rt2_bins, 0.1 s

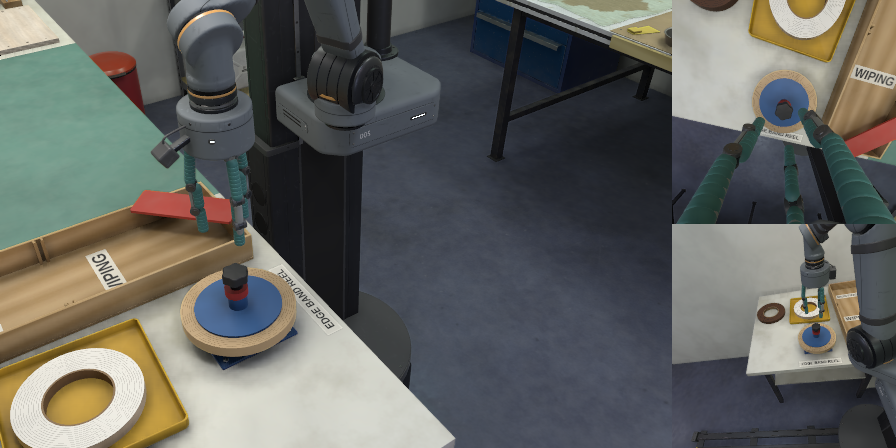R 296 -380 221, 1 0 -100, -55 -84 0, 61. Base. Camera 1052 -700 833, -66 45 -61, 56 83 0

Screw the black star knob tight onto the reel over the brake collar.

1 128 128 128 128 128 128 133 128 128 128
